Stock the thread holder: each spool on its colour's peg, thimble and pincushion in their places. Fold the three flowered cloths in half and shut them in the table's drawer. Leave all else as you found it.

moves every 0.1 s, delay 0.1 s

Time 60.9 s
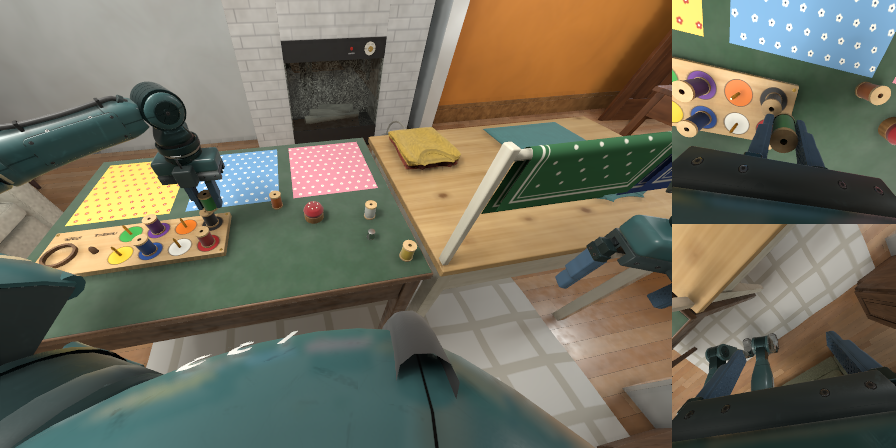C548 R600585292500600500597500475110e626505226 L423595348500600500598500519029e379543290 E515548

L456500494
L457500494
L457500494
L456500494
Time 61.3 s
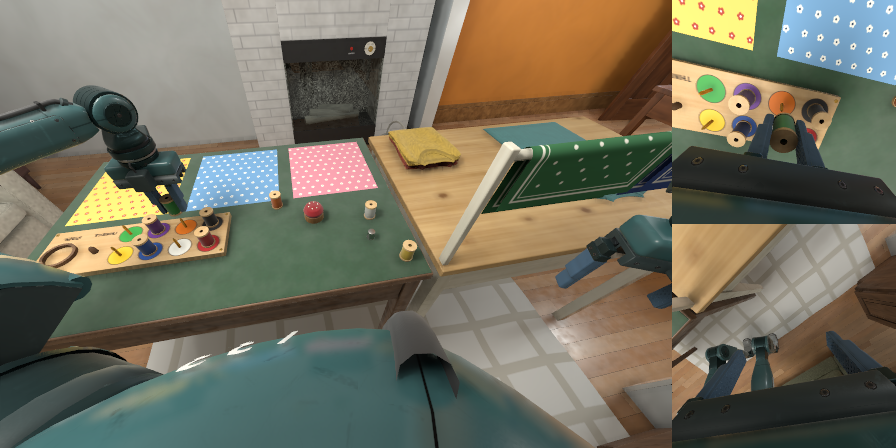C548 R600585292500600500597500475110e626505226 L404595345500600500598500519029e373540278 E515548

L457500494
L458501494
L460502494
L466504495
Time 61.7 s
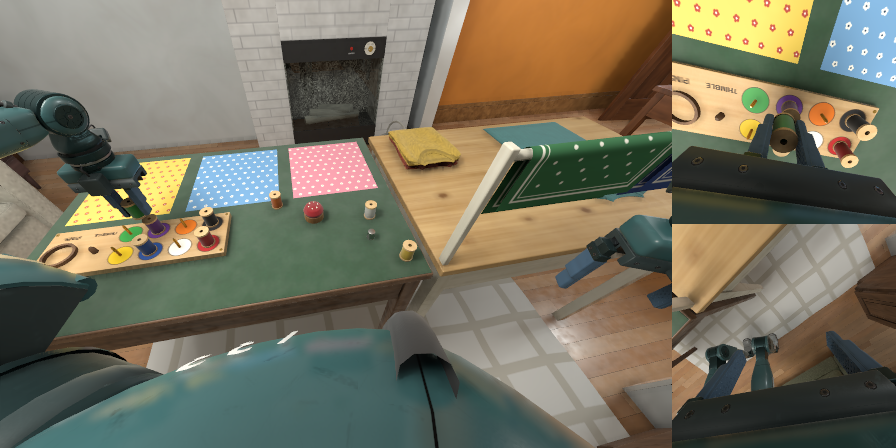C548 R600585292500600500597500475110e626505226 L385595342500600500598500519029e370537270 E515548

L473507496
L482509497
L491510499
L497508500
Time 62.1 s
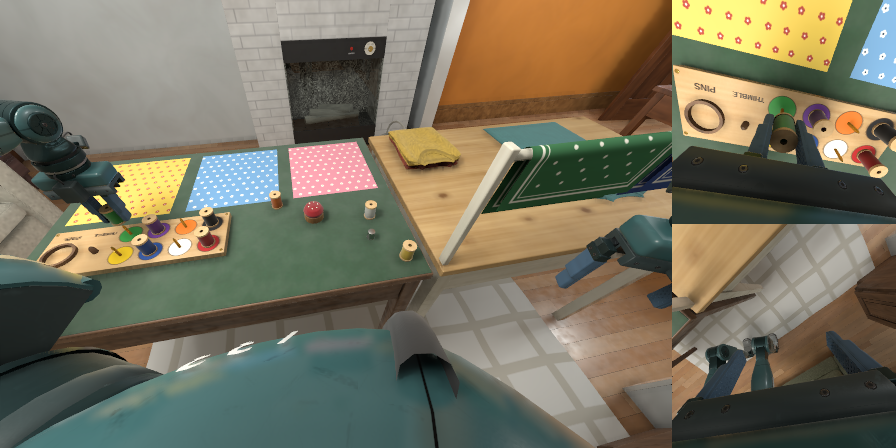C548 R600585292500600500597500475110e626505226 L375598340500600500598500519029e369535266 E515548

L499505500
L500502500
hold
hold
L500500500500500499500
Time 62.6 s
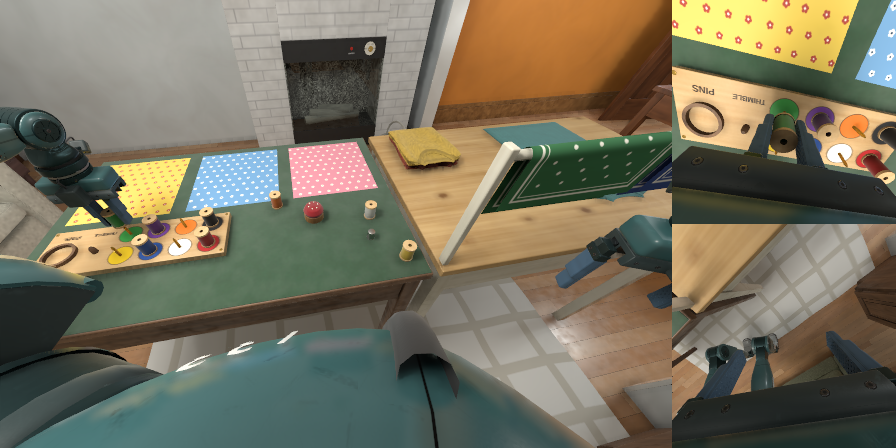C548 R600585292500600500597500475110e626505226 L374600340499600500598501519029e369535266 E515548

hold
L500501500
L501502500
L501503500
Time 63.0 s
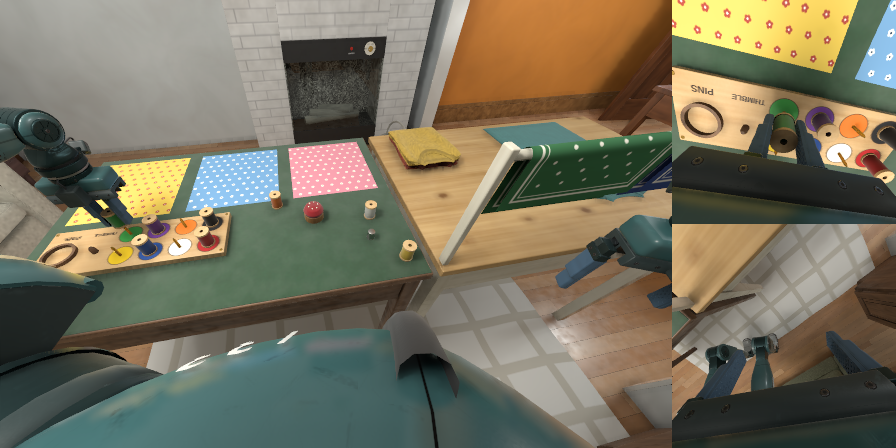C548 R600585292500600500597500475110e626505226 L374601340500600500598500519029e369535266 E515548

L500504500
L500505500
L500505500
L500505500
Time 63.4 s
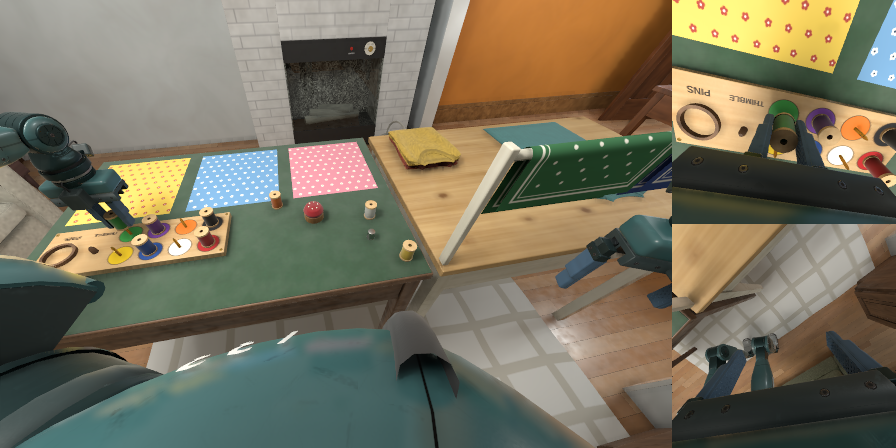C548 R600585292500600500597500475110e626505226 L375603340500600500598500519029e369535266 E515548

L500506500
L500506500
L500506500
L500505500
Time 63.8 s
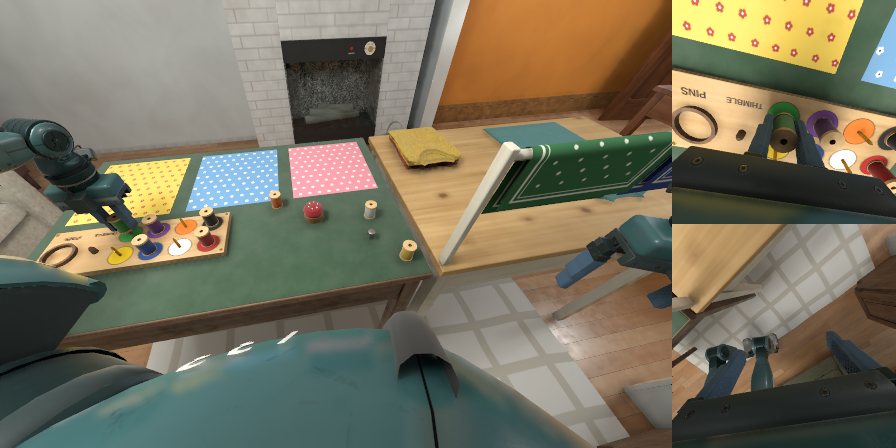C548 R600585292500600500597500475110e626505226 L375605340500600500598500519029e369536267 E515548

L500505500
L500505500
L500505500
L500505500
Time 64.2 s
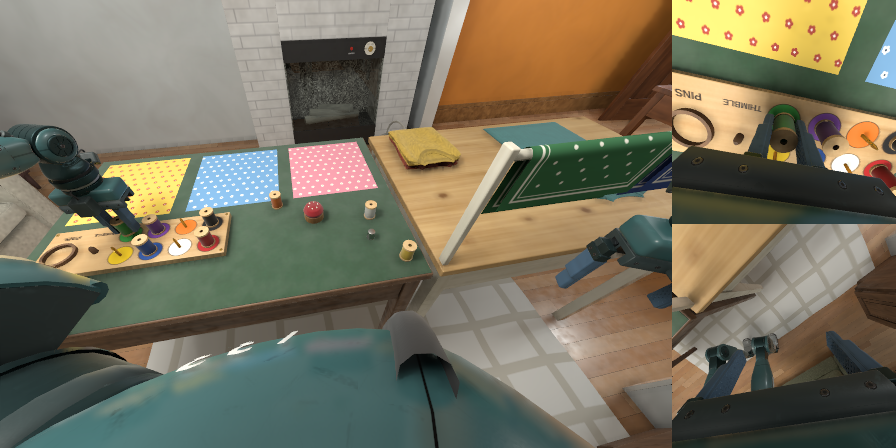C548 R600585292500600500597500475110e626505226 L375607340500600500598500519029e369536267 E515548

L500505500
L500504500
L500502500
L500501500
